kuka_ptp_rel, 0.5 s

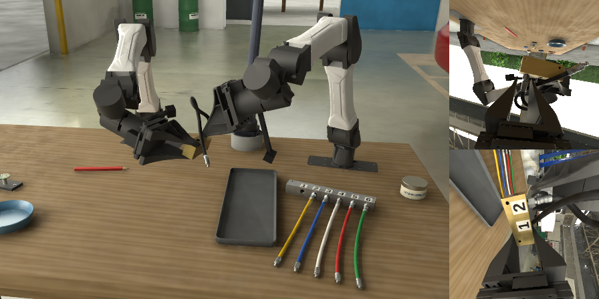R joints 15 27 91 10 31 51, 473 -21 1030, 17 93 -31, -4 32 95, 30. L joints 22 20 82 42 25 -54, 420 3 1054, -11 -93 -34, 99 -13 5, 25. Camera 1331 275 1420, -89 -23 -40, -26 97 1

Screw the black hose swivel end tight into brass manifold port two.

R: PTP_REL {A1 0.00, A2 0.00, A3 0.00, A4 0.00, A5 0.00, A6 -0.07}
R: GRIP(18.9)
L: PTP_REL {A1 4.62, A2 -15.31, A3 24.91, A4 -35.28, A5 23.85, A6 40.95}
